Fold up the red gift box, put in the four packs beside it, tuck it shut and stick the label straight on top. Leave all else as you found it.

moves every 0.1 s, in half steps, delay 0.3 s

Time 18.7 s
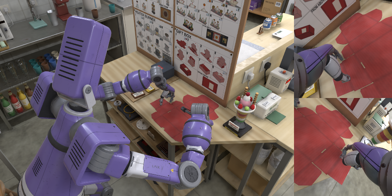C541 R557729439483597482568525569000t533578595i528613620m505540564r490538559e527691360 L519729502480597486421475444040t515491625i515415625m506456574r490460566e437696492

R453504474 L450506473499498503500
R453504474497498504500i501494502 L450506473
R453506474497498504500i500494502 L450504473497498504500
R455506473 L449504474i501502500
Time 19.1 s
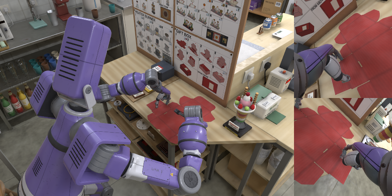C541 R548729435483597482568524569000t533578595i529612620m505540564r490538559e527692354 L510729497480597486421476443040t515491625i515415625m506456574r490460566e430700493

R455506473497496502500 L451506475e462510505
R458506475i500495502 L457506476
R463506479 L460504479499498503500i500501500
R473506485 L472504483
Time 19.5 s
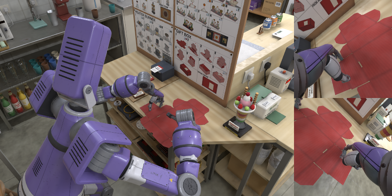C541 R539729430484597482567524570000t533578595i529611621m505540564r490538559e525693348 L501729492480597486422476442040t515491625i515416625m506456574r490460566e421704494

R483506491 L483504491
R492506493 L491504496
R495506496
Ri501494502
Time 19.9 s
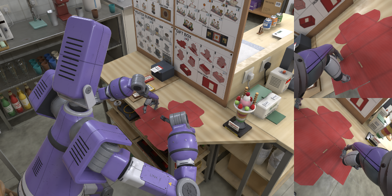C541 R534729427484597482567524571000t533578595i529610621m505540564r490538559e524694345 L495729488480597486423476442040t515491625i515416625m506456574r490460566e417705494

hold
Li500501501
Ri500494502
R499502498 L499502498i500500501
R510484506 L506484490498502501500
R523466517499498503500 L513466479500508500500
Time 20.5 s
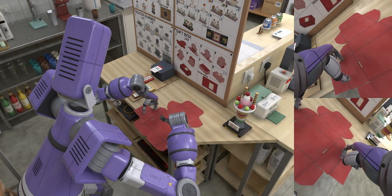C541 R534729427484597482567524571000t533578595i529610621m505540564r490538559e524694344 L495729488480597485423475442040t515491625i515416626m506456574r490460566e417705494

R536462519507490501500i500502499 L516470471507518496500
R538472515512480498500i500504499 L512488464511528496500i500500499
R537488509519474496500i500504499 L506498462515534494500
R531500506520472495500i500503499 L505500465514536492500
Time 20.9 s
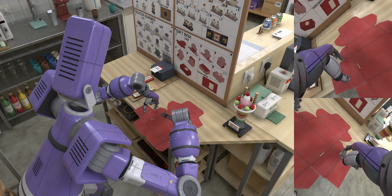C541 R538724429483597483564524573000t533578595i529605623m505540564r490538559e526692347 L497724484480597488419477446040t515491625i515416626m506456574r490460566e420704494

R529510502520472495500 L505502468512534493500
R529510502523470496500 L505502465512536493500
R531510501523470496500 L505502465514534492500
R529510502522472494500 L506502467514534492500
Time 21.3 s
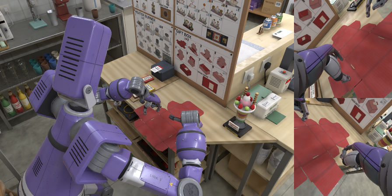C541 R545723431489599493549512587000t533578595i529610621m505540564r490538559e525691342 L498724477484599503407486466040t515491625i515416625m506456574r490460566e420704494

R529510502522472494500 L505504465512534493500
R531510501523472496500 L504504466512534493500
R531510501521472497500 L504504466514534492500
R531510501520472495500 L505502468514534492500
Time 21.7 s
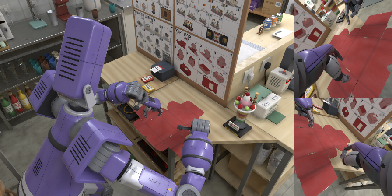C541 R551725432492599507529496596000t533578595i529610621m505540564r490538559e523691337 L500725471491598516401493490040t515491625i515416625m506456574r490460566e419704494

R529512502522472494500 L504502466512536493500
R529512502522472494500 L505502468512534493500
R531512503522470494500 L504504466514534492500e497494506
R531510503520470495500 L503508469512532493500
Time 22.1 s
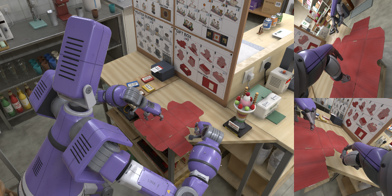C541 R557727433492597521509480598000t533578595i529610621m505540564r490538559e522693338 L501725464502596527401498514040t515491625i515416625m506456574r490460566e418704494

R531510503520472495500 L502522476509526495500
R531510503520472495500 L501536486505518497500
R527510503519474494500 L501536493
R523508503516478496500 L501526497
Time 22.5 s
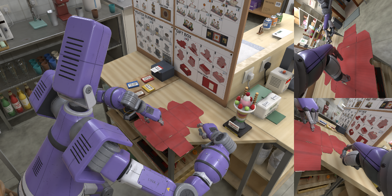C541 R564729434489593534488465593000t533578595i529610621m505540564r490538559e523696345 L502727458513593534407500536040t515491625i515416625m506456574r490460566e417704495

R517506502511484496500 L500516500
R510504501506490499500 L498514501500500500500
R505504502502496499500 L499514503t502498500i502498501
hold
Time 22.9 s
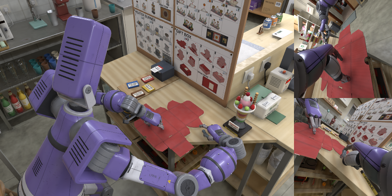C541 R568730435485589543473454585000t533578595i529610621m505540564r490538559e525695355 L502731457516593534408501539040t514492625i514417625m506456574r490460566e416705494

R503502501500500500500
Lt503498500
R503500501 Li502498500
Lt503497500
